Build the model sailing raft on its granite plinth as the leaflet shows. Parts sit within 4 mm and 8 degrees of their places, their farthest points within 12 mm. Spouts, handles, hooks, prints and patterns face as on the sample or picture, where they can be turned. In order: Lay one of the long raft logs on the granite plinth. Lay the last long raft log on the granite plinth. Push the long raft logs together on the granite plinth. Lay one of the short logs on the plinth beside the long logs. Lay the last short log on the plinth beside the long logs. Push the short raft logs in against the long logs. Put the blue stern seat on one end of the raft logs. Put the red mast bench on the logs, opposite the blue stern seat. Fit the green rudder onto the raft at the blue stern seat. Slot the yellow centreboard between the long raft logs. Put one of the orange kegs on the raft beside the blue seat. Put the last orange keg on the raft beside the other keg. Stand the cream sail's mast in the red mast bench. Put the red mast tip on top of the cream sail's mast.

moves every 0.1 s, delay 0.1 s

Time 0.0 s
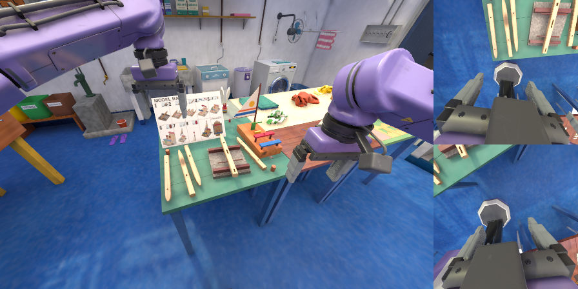C539 R555576306500600500600500505094e620549260 L461555344500600500600500505094e424524273 E498539

hold
R500497500 L500497500
R500490500e500491500 L500490500e500491500
R500481500e500481500 L500481500e500482500
R500472500e500473500 L500473500e501474500
R500469499e499470499 L500469499e502472500
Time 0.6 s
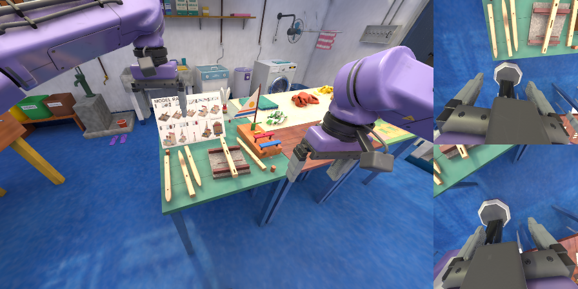C539 R555575306500600500600500505094e620548260 L461554344500600500600500505094e424524272 E498539

R500470499e499471500 L500470499e501472500
R500477500e501475500 L500476500e498473500
R500486500 L500486500e497481500
hold
